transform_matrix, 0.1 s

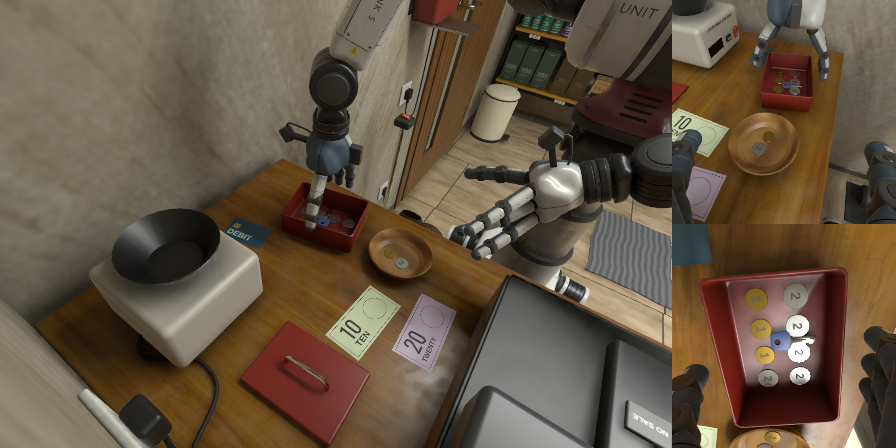R 445 -408 70, 0 0 -100, -97 -23 0, 124, tips 0 -72 146, 23 70 147, 0 70 147, -23 71 147. L 390 -168 163, 23 -83 -50, -96 -27 -1, 126, tips 0 76 145, 23 -103 129, 0 -74 147, -23 -103 129. Camera 876 -125 517, -61 -36 -71, -57 82 7
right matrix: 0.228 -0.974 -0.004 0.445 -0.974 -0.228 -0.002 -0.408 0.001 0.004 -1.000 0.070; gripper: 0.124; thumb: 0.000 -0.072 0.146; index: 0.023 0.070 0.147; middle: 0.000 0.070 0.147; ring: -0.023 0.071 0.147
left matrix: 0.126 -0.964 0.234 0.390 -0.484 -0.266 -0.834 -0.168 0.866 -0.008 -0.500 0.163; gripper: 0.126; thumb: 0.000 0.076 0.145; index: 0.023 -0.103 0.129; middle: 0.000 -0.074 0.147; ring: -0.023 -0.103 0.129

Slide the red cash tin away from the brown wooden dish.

right matrix: 0.228 -0.974 0.003 0.445 -0.974 -0.228 -0.008 -0.408 0.008 -0.001 -1.000 0.051; gripper: 0.113; thumb: 0.000 -0.060 0.150; index: 0.023 0.064 0.149; middle: 0.000 0.064 0.149; ring: -0.023 0.065 0.149
left matrix: 0.126 -0.964 0.234 0.390 -0.484 -0.265 -0.834 -0.168 0.866 -0.008 -0.500 0.163; middle: 0.000 -0.073 0.146
